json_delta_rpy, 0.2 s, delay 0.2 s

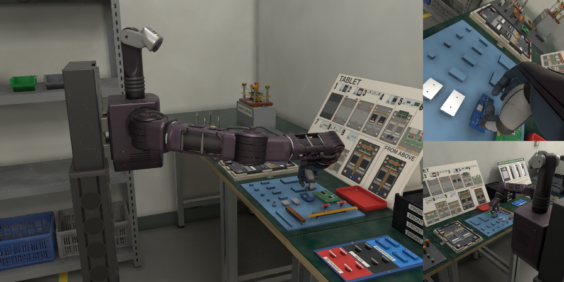R 552 -202 36, -5 1 -100, -2 100 1, 8, tips 14 24 90, 15 52 91, 5 36 62, -8 34 55, -18 33 49. Base. Camera -13 -1329 565, 22 93 -28, 97 -23 -2

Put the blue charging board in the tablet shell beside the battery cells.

{"arm": {"position": {"x": 0.2, "y": -0.4, "z": -0.3}, "grip": 0.05, "thumb": {"thumb_x": 0.2, "thumb_y": 3.2, "thumb_z": -0.6}, "index": {"index_x": 0.5, "index_y": -2.7, "index_z": -0.7}, "ring": {"ring_x": 0.0, "ring_y": 0.6, "ring_z": -1.0}}}
